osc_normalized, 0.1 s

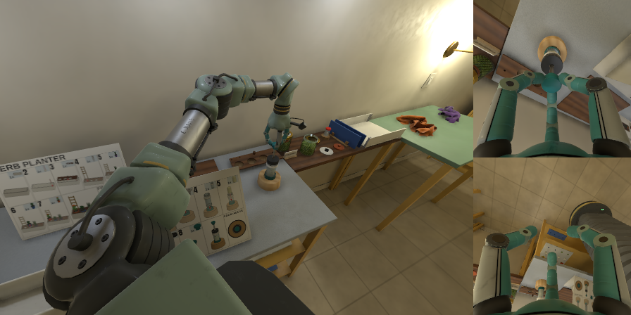R 546 -350 299, 0 0 -100, -88 48 0, 55, tips 0 -36 147, 31 18 147, -31 18 147. L 627 354 250, 1 -1 -100, -76 -65 0, 26, tips 0 20 145, 19 -11 145, -18 -10 145. Base. Head 44 40. Camera 86 60 672, 54 54 -64, 70 -71 0

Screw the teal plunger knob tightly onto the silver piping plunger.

[0.000, 0.000, 0.000, 0.000, 0.000, 0.000, 0.22, 0.000, 0.000, 0.000, 0.000, 0.000, 0.000, 0.000, 0.000, 0.000, -0.003, 0.000, 0.018, 0.000, 0.000, -0.018, 0.83, 0.000, 0.047, 0.022, 0.057, -0.040, 0.031, -0.063, -0.028, 0.031, 0.000, 0.000, 0.000, 0.000, 0.000]
